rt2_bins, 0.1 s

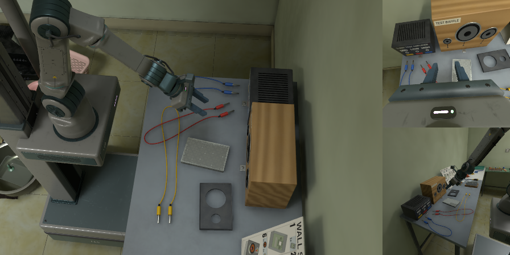R 519 40 1018, 70 -1 -72, -2 -100 0, 42. Camera 602 -754 2252, -8 50 -86, 99 11 -3

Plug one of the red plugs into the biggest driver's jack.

0 137 142 114 127 130 144 157
